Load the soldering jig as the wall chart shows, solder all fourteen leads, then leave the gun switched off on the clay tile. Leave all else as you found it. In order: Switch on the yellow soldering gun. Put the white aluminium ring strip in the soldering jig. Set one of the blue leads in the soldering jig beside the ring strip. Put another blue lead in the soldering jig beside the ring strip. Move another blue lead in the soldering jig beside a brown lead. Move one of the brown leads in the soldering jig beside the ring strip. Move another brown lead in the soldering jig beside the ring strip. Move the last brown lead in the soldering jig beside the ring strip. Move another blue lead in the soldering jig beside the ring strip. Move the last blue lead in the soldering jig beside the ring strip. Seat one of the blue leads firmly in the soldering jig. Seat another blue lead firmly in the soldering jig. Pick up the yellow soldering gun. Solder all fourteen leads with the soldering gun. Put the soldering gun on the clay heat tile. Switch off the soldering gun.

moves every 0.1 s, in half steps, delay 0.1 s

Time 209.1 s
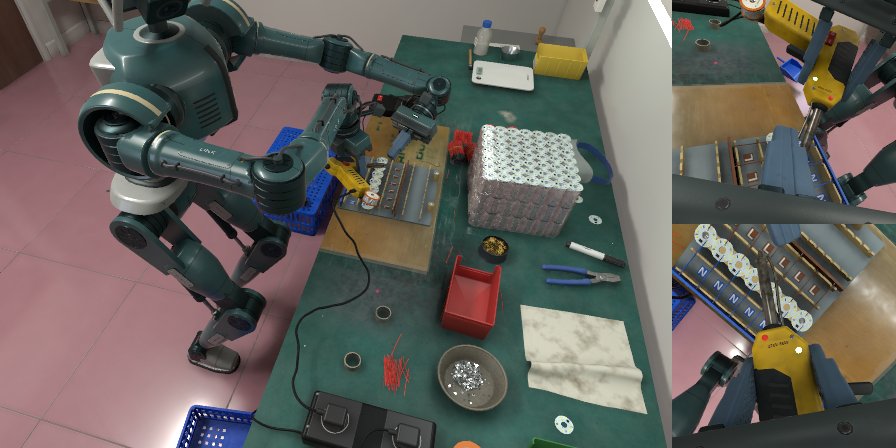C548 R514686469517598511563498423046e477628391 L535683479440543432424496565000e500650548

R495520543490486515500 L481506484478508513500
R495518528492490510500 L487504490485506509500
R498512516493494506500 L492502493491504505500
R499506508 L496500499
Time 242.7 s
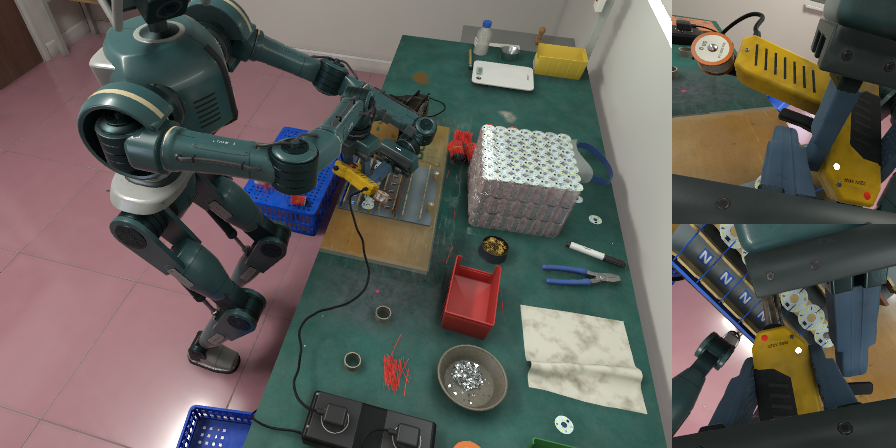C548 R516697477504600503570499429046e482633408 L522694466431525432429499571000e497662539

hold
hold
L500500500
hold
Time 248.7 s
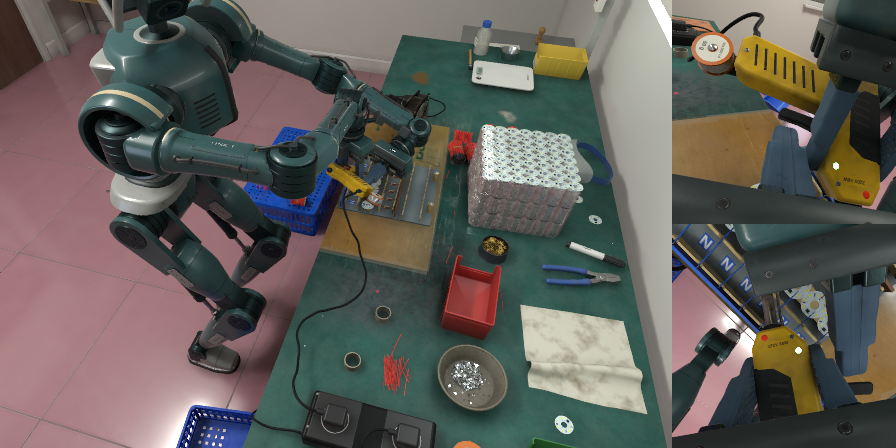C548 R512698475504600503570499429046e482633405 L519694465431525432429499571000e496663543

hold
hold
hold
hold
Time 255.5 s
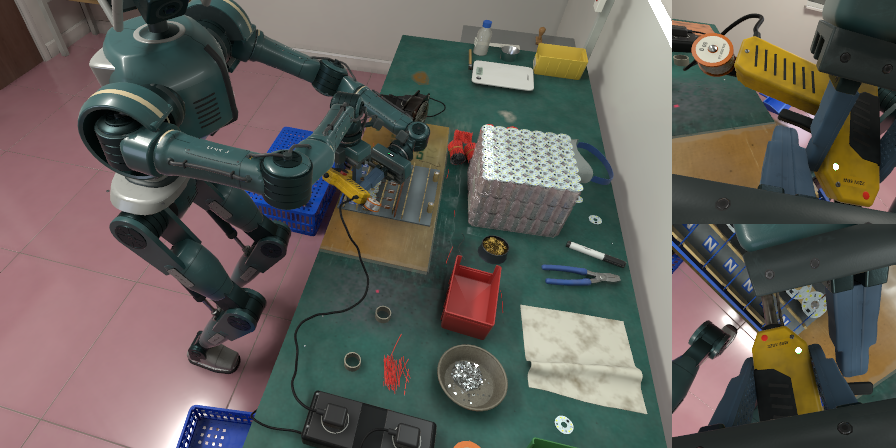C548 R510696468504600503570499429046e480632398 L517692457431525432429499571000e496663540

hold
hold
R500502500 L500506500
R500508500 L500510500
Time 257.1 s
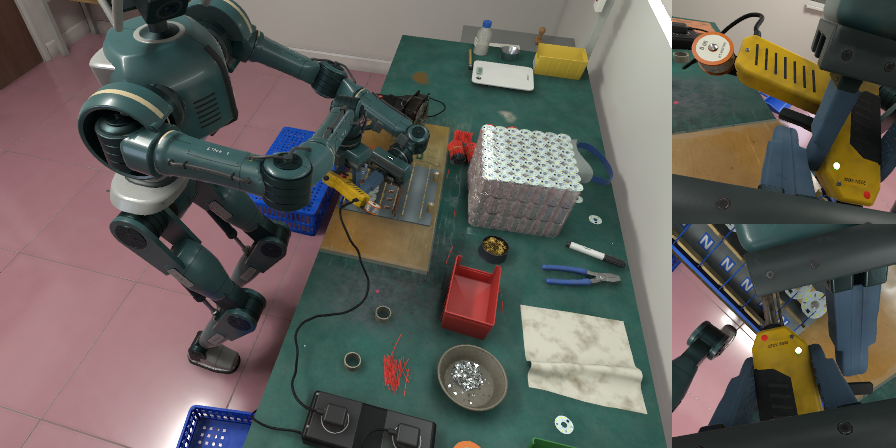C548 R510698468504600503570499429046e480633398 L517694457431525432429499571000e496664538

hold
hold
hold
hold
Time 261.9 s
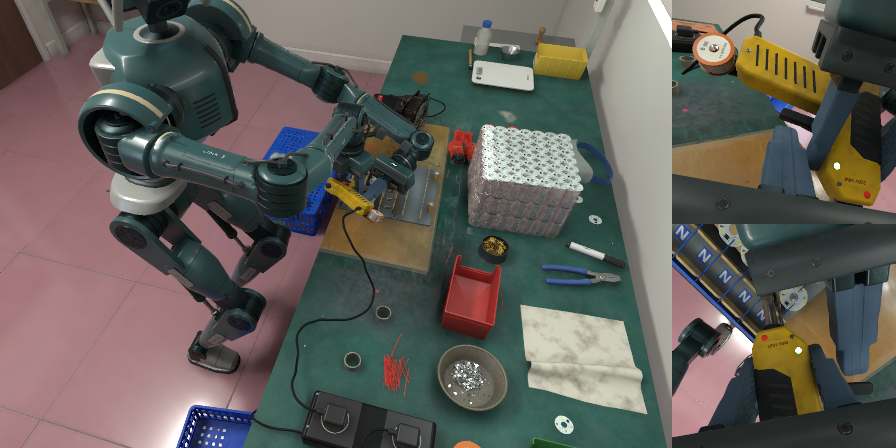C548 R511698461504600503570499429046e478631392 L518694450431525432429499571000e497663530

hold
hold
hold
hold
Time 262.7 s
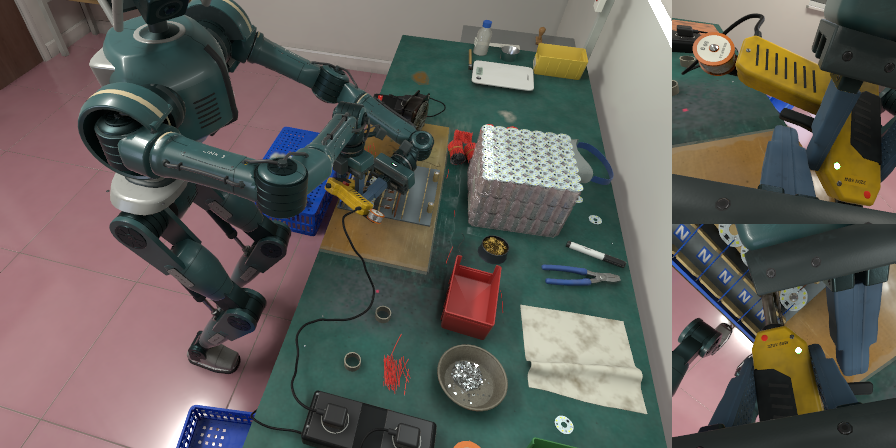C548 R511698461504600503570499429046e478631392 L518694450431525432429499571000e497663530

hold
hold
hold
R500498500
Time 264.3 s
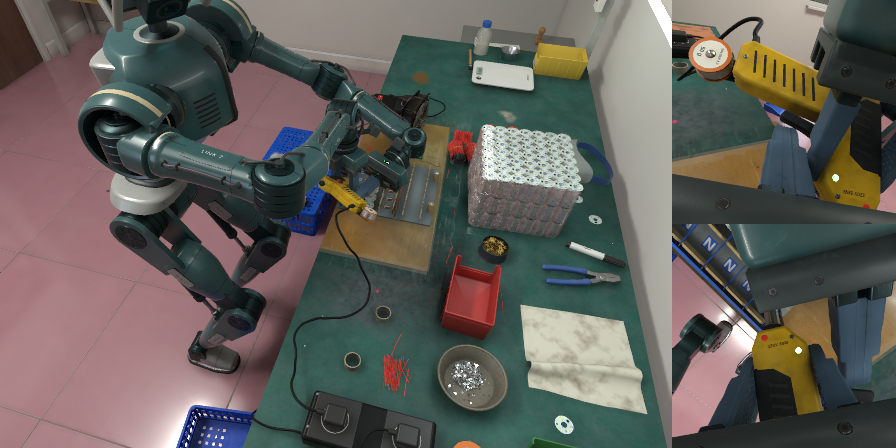C548 R508695460504600502570498428046e477630391 L513691448431526432429499571000e496664535

hold
hold
hold
hold
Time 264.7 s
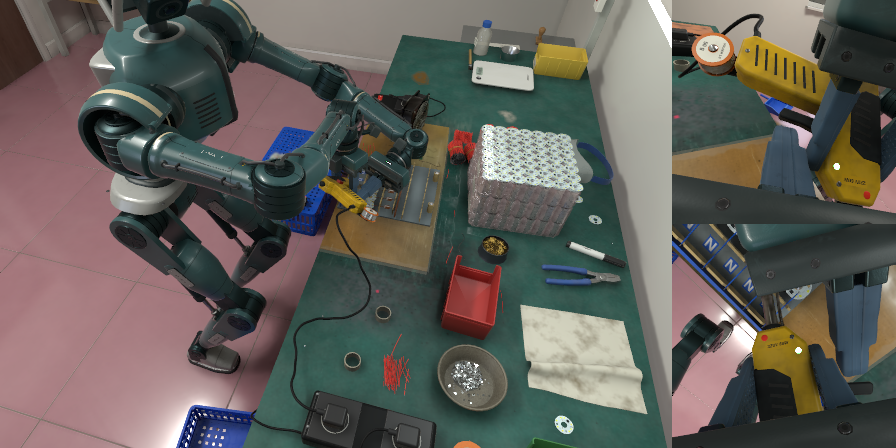C548 R508696460504600503570499429046e477631391 L515692450431525432429499571000e496664535

hold
hold
R500502500 L500504500
R500506500 L500510500
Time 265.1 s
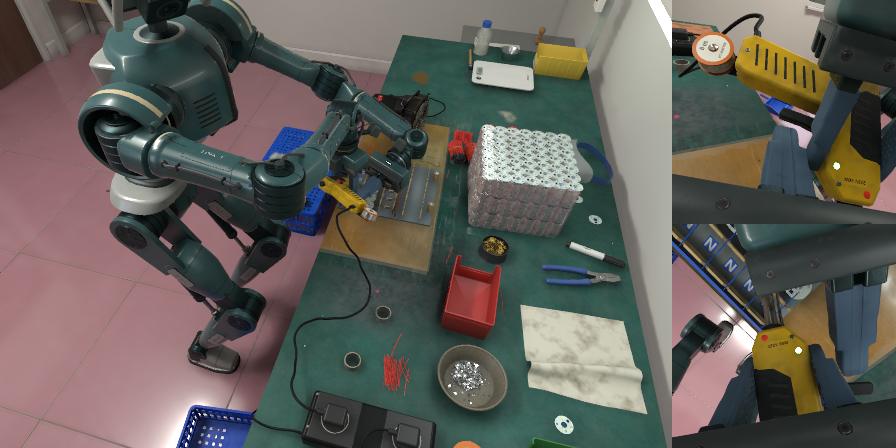C548 R508696460504600503570499429046e477631391 L515692450431525432429499571000e496664535

R500508500 L500510500
R501506498 L500506500
R499502497 L501504498
L499502497
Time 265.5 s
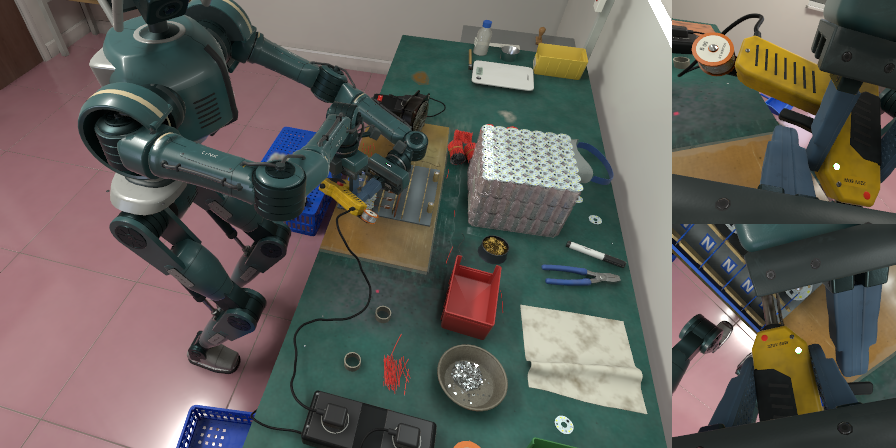C548 R508697460504600503570499429046e477632391 L515694449431525432429499571000e496665534

R499498497
hold
hold
hold
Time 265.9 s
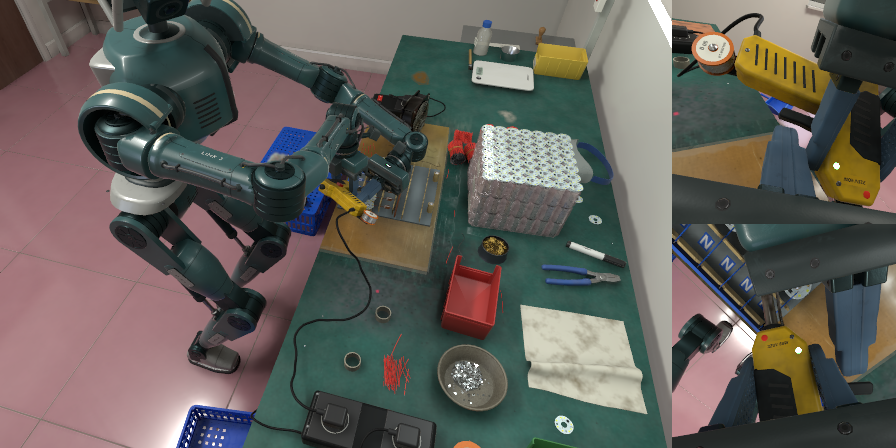C548 R508698460504600503570499429046e477632390 L514694449431525432429499571000e496665533

hold
hold
hold
hold
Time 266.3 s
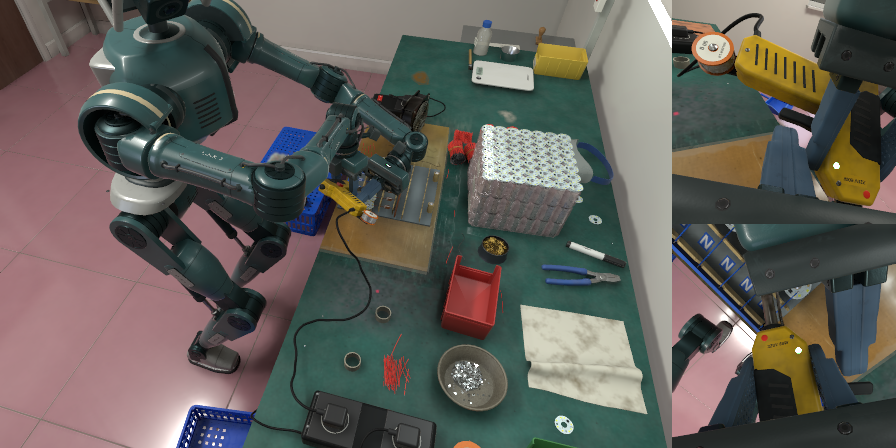C548 R508698460504600503570499429046e477632390 L514694449431525432429499571000e496665533

hold
hold
hold
hold
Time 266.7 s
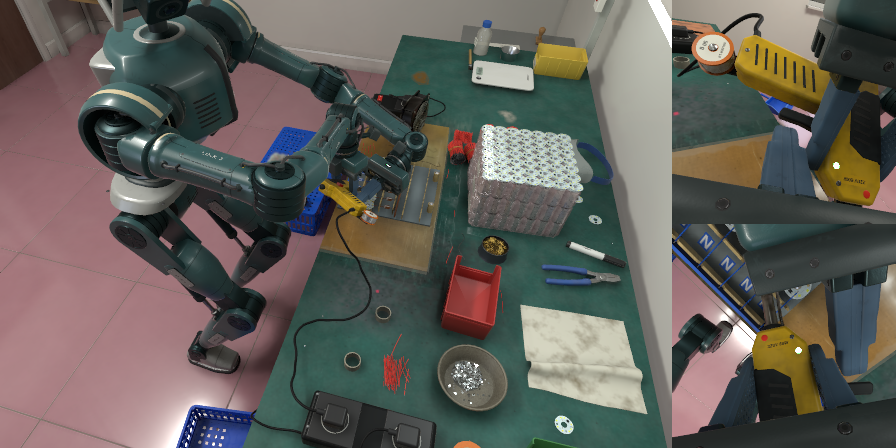C548 R508698460504600503570499429046e477632390 L515694449431525432429499571000e496665533

hold
hold
hold
hold
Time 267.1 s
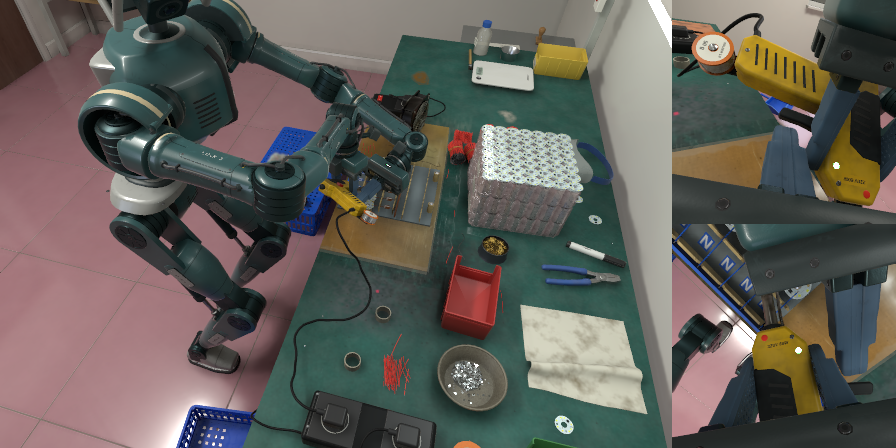C548 R508698460504600503570499429046e477632390 L515694449431525432429499571000e496665533

hold
hold
R500498500
hold
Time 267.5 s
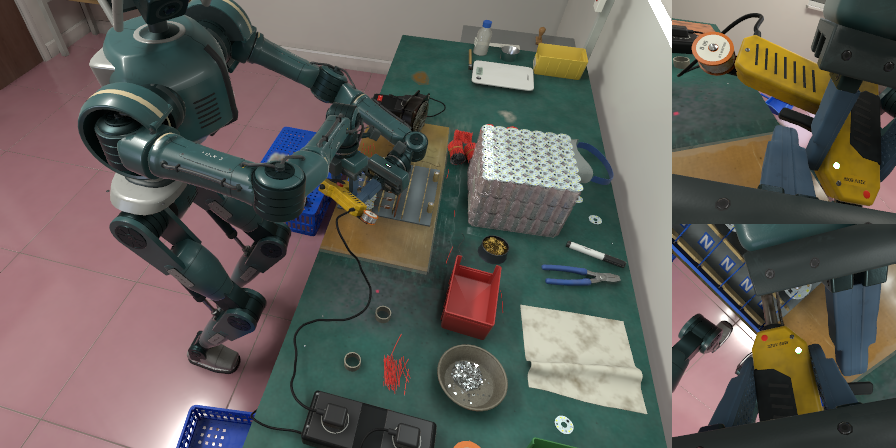C548 R508698460504600503570499429046e477632390 L515694449431525432429499571000e496665533

hold
hold
R499498502 L501500503
R501496503 L501498503
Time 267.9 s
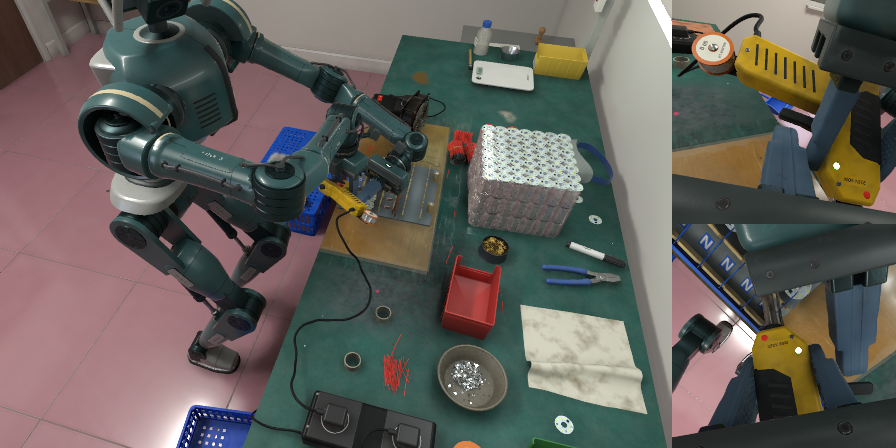C548 R508698460504600503570499429046e477632390 L515694449431525432429499571000e496665533

R501490503 L501494503
R501486498 L499486497
R501488487 L492480477e506488496
R503492475 L488476461
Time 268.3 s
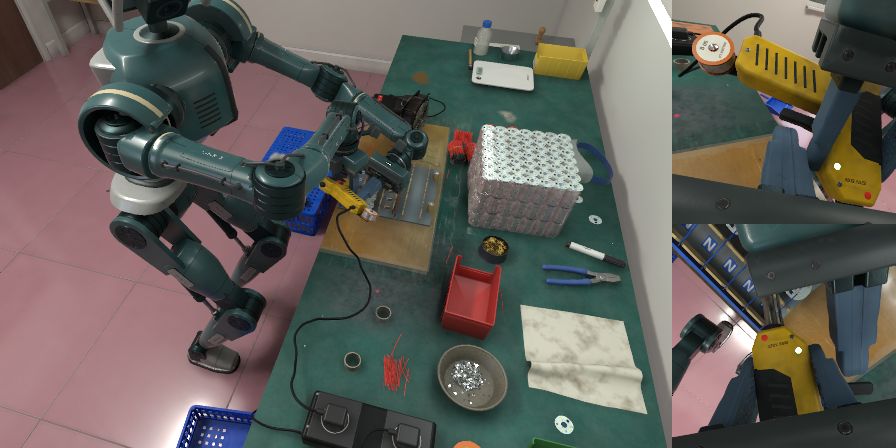C548 R508696460504600503570499429046e477631391 L515692449431525432429499571000e496664534

R506496470 L491484458
R505500472 L499496465
R504502484 L510506487
L515512506498500499500
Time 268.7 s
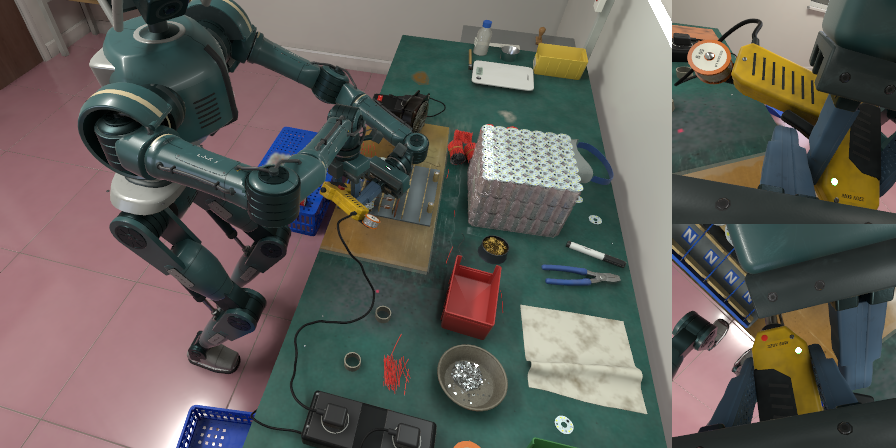C548 R509695454504600502570499428046e475630386 L514691442431526432430499571000e497662529

L511510511
hold
hold
hold
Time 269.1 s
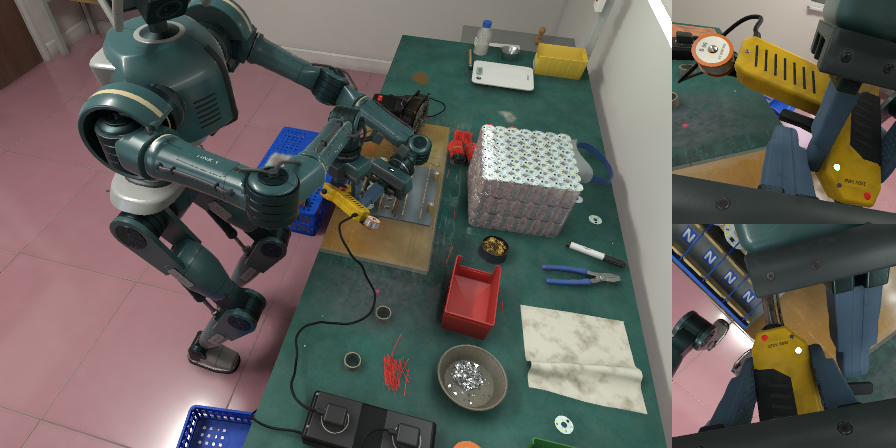C548 R509696454504600503570499429046e475631386 L516692443431525432429500571000e497662527

hold
hold
hold
hold
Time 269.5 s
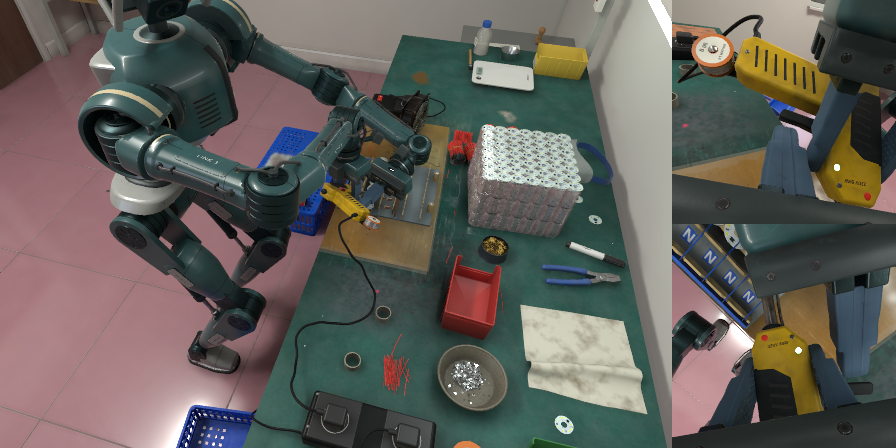C548 R509696454504600503570499429046e475631386 L516692443431525432429500571000e497663527

hold
R501502498 L503506499
R503506497 L503510499
R503508497 L501510498
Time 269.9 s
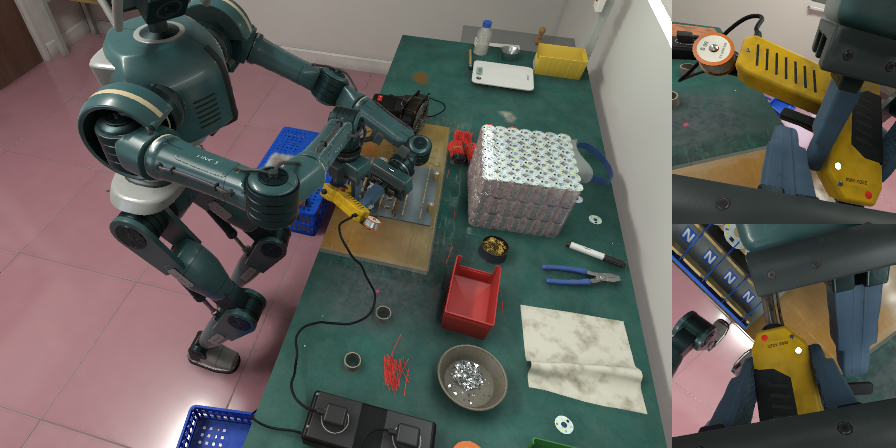C548 R509696454504600503570499429046e475631386 L516693443431525432429500571000e497663527

R501506498 L501506498
R499502497
L501502498
R499498497 L499500497
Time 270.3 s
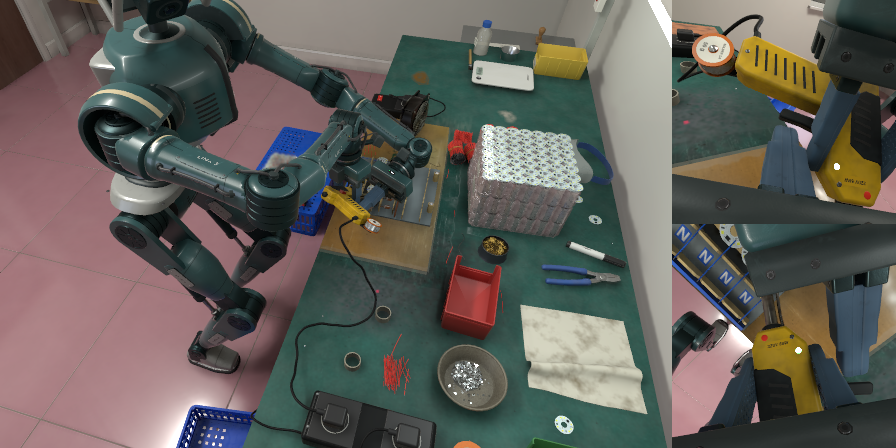C548 R509698453504600503570499429046e475632386 L516694443431525432429499571000e496663525

hold
hold
hold
hold
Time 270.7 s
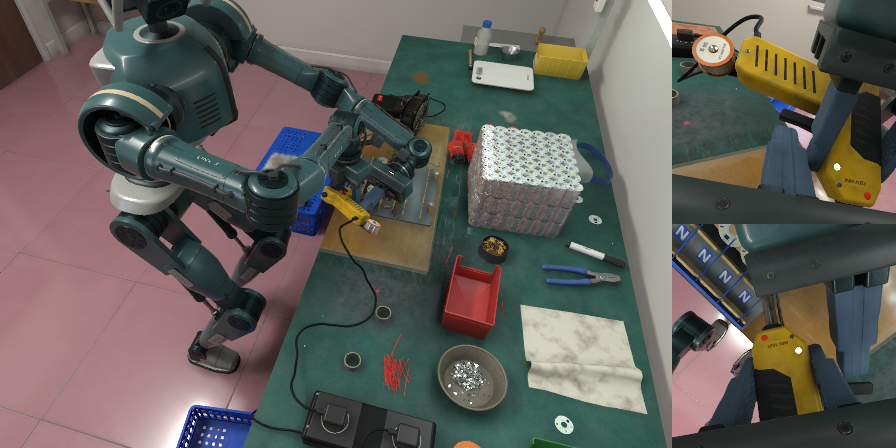C548 R509698453504600503570499429046e475632385 L516694442431525432429500571000e496663525

hold
hold
hold
hold
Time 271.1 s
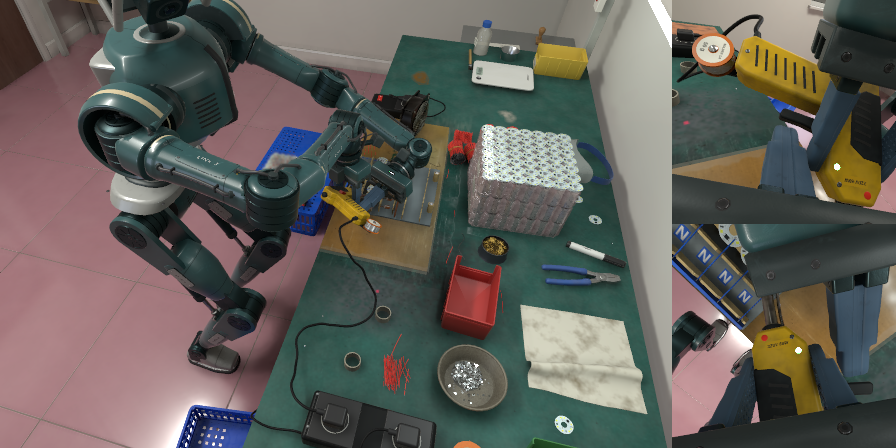C548 R509698453504600503570499429046e475632385 L516694442431525432429500571000e496663525

hold
hold
hold
hold
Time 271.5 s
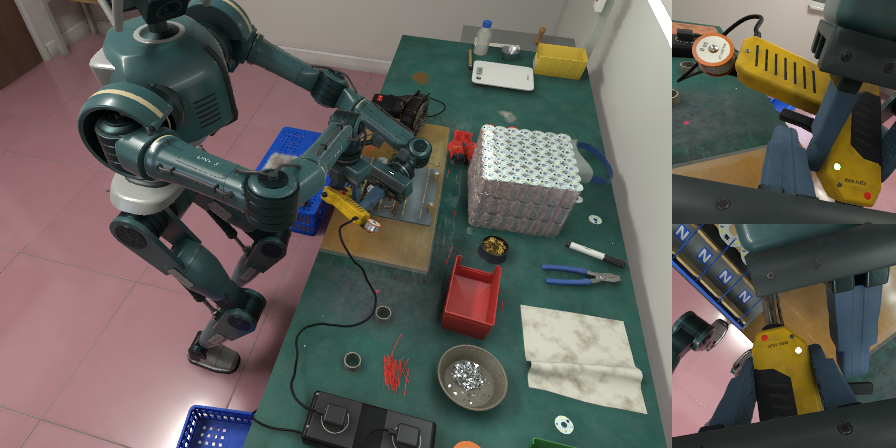C548 R509698453504600503570499429046e475632385 L516694442431525432429499571000e496663525

L499500502
R500498500
hold
hold
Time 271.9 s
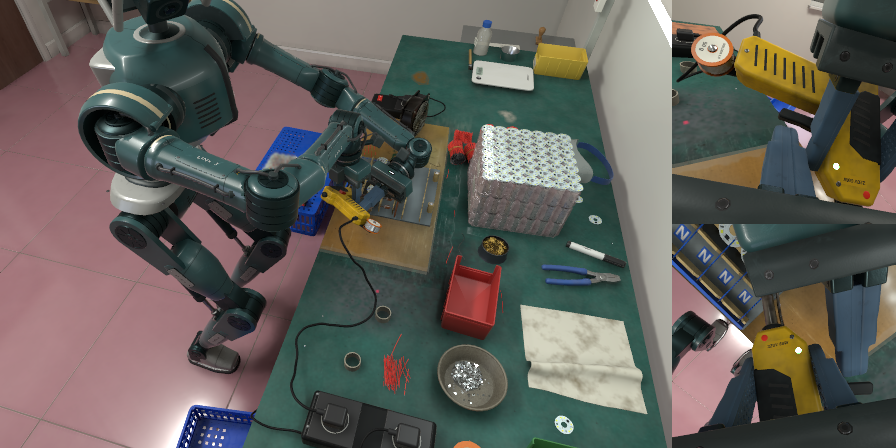C548 R509698453504600503570499429046e475632385 L516694443431525432429500571000e496663525

hold
hold
R500498500
hold
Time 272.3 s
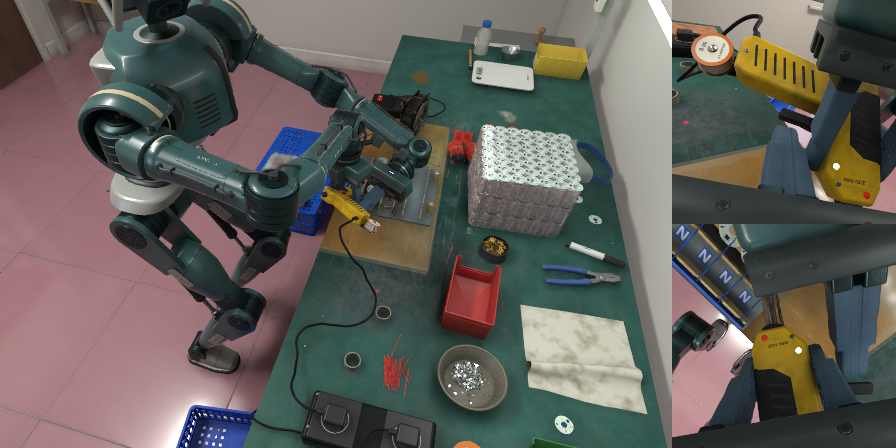C548 R509698453504600503570499429046e475632385 L516694443431525432429500571000e496663525

hold
L502500501
R501496503 L501498503
R501490503 L499492502
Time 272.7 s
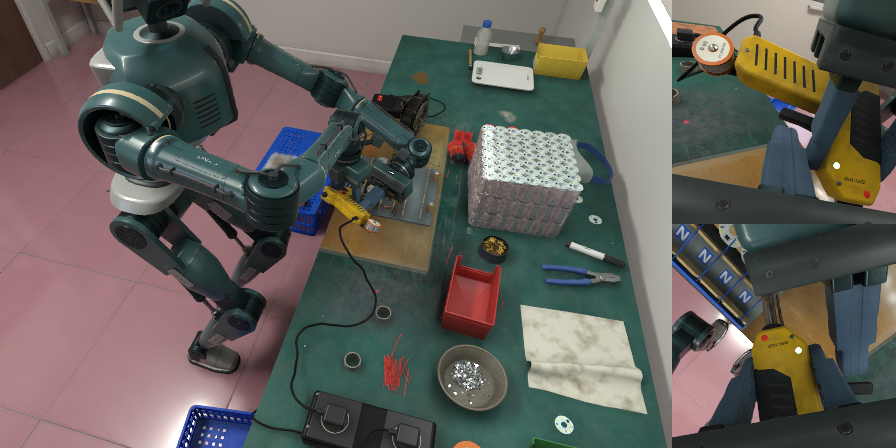C548 R509698453504600503570499429046e475632385 L516694443431525432429499571000e496663525

R500486500 L496486499
R493488497 L485480490
R487492495 L471478482
R483496495 L470484484
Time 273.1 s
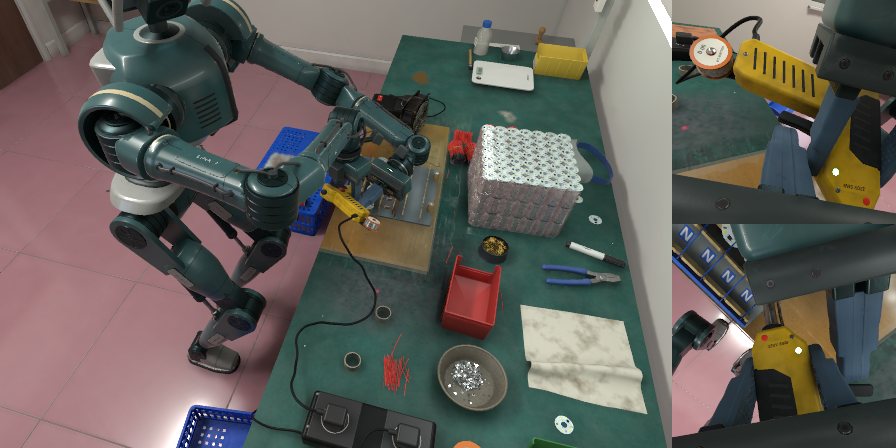C548 R508696453504600502570499429046e475631385 L514691442431526432429500571000e497663527

R484500498 L478494491
R489502500 L495506502
L509514510
L511512511
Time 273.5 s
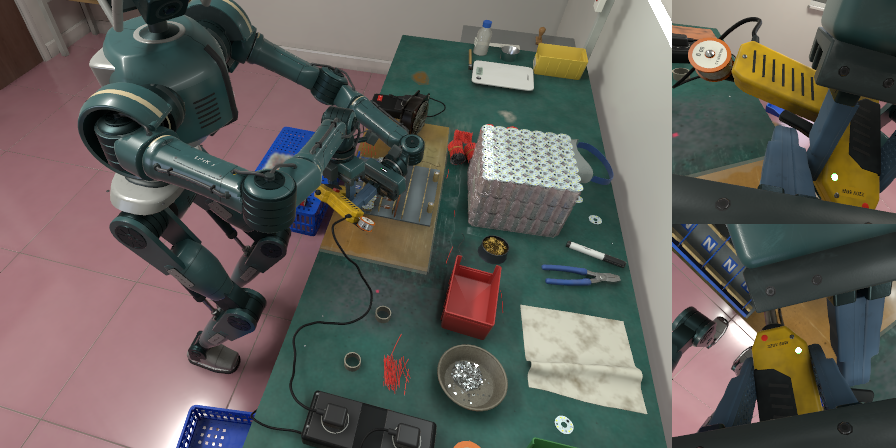C548 R506695453504600502570498429046e474631384 L512691441432526432429500571000e496664530

L505506504
hold
hold
R500498500
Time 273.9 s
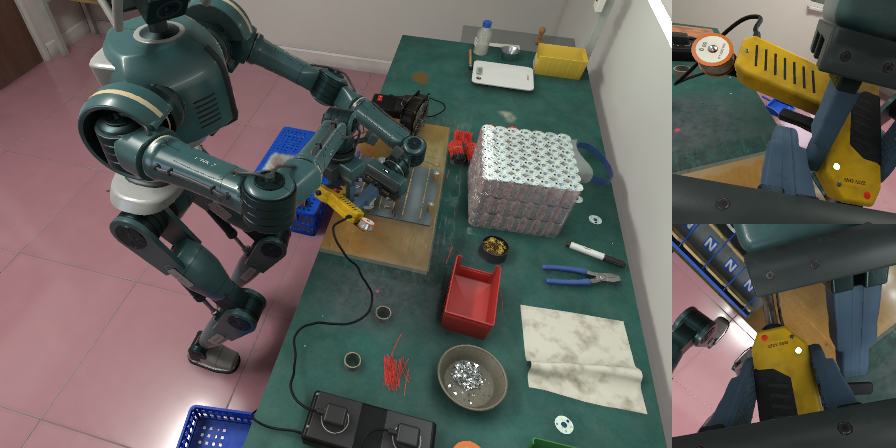C548 R506696453504600503570499429046e474631383 L512692442431525432429500571000e496664529

hold
hold
R500502500 L500504500
R500508500 L500510500
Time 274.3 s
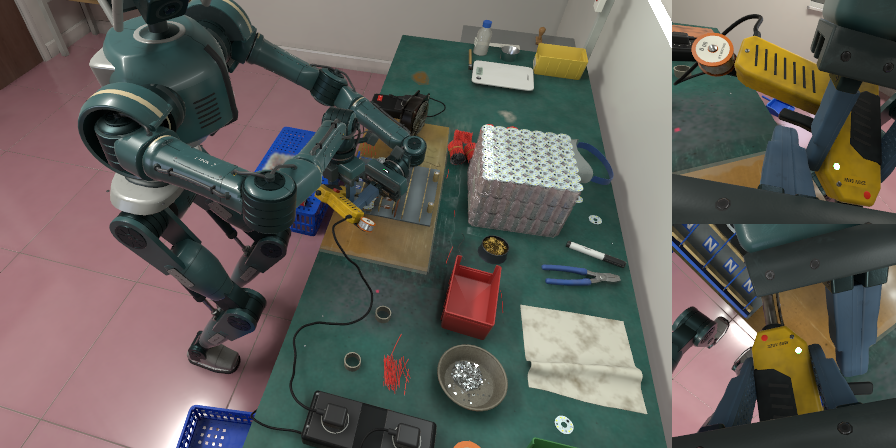C548 R506696453504600503570499429046e474631383 L512692442431525432429500571000e496664529

R500508500 L500510500
R500506500 L500508500
R501502498
R500500496 L499502497
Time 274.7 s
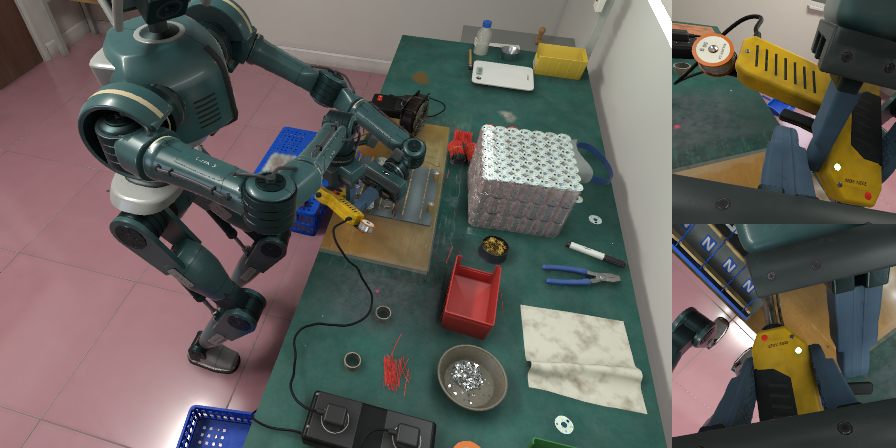C548 R506697453504600503570499429046e474632384 L513694442431525432429500571000e496665528

hold
hold
hold
R500498500497500501500
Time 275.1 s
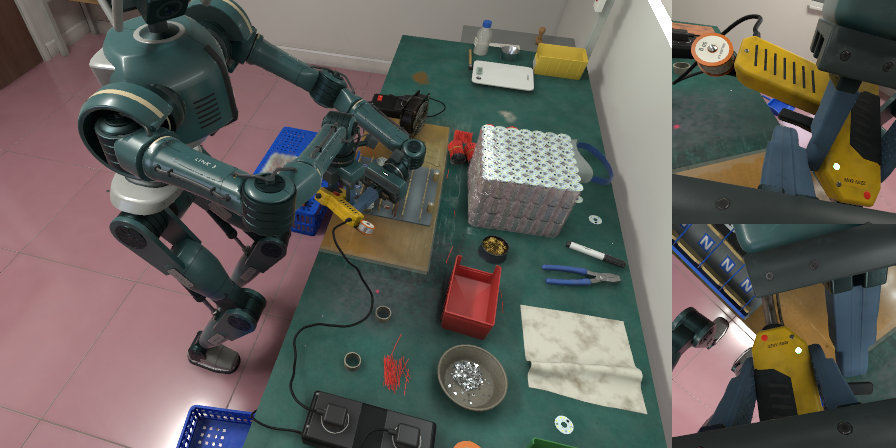C548 R506698452504600503570499429046e474632383 L512694441431525432429500571000e496665528

hold
hold
hold
hold
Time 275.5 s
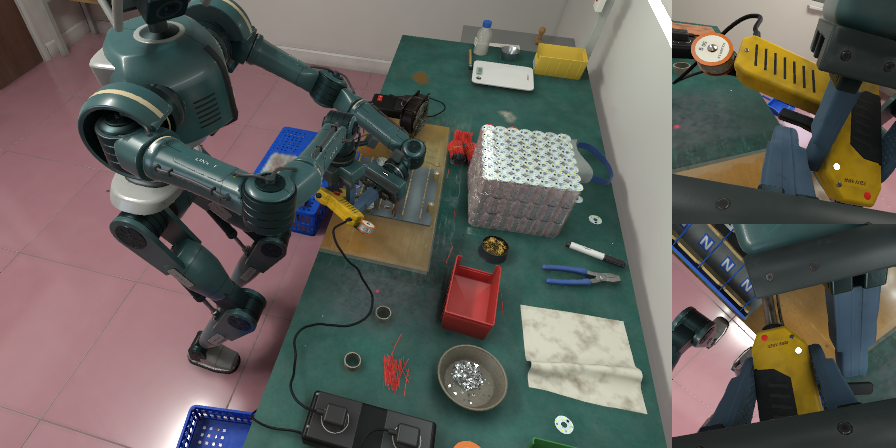C548 R506698452504600502570499429046e474632383 L512694441431525432429500571000e496665528

hold
hold
hold
hold
